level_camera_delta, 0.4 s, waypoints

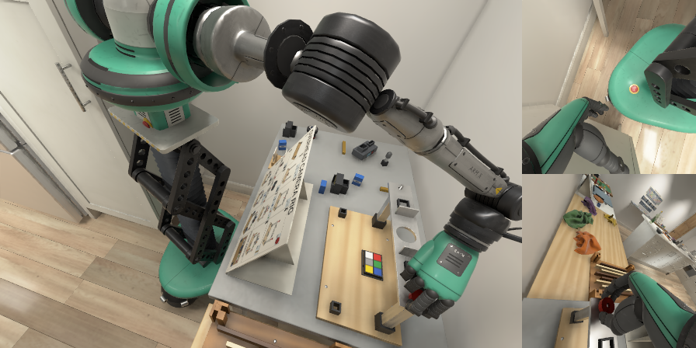R 311 468 143, 0 100 0, -69 0 -72, 21, tips 15 30 124, 26 64 126, 6 67 125, -10 42 57, -21 40 52. L -418 968 857, -46 76 -45, -65 -64 -41, 96, tips 15 12 123, 21 -106 124, 4 -106 125, -13 -107 122, -28 -104 102. Base. Camera 1484, 2 72 70, 100 -3 0

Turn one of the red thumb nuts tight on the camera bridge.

R501502501500556499485t500531487i496481493m499484494r499501498l500500499 L500500500t500500500i500500500m500500500 B500500500
